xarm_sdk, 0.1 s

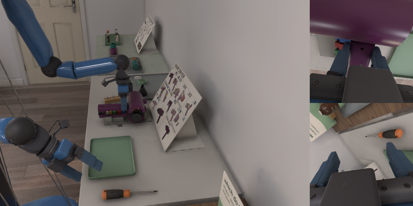R 486 -328 214, 68 13 -72, -73 21 -65, 94. L 511 247 115, 0 0 -100, 17 -99 0, 44. Base. Camera 711 -944 802, -3 87 -49, 100 4 1
right.set_servo_cartesian([485.7, -327.5, 213.9, -137.9, 13.6, -93.8])
right.set_gripper_position(850)
left.set_servo_cartesian([510.6, 247.3, 115.2, 179.8, -0.1, 9.7])
left.set_gripper_position(396)
base.move(0.0, 0.0, 0.0)

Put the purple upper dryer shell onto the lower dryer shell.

right.set_servo_cartesian([485.6, -327.6, 213.9, -137.9, 13.6, -93.8])
left.set_servo_cartesian([509.7, 251.9, 114.8, 179.7, -0.4, 9.7])
left.set_gripper_position(305)
base.move(0.1, -0.1, 0.0)
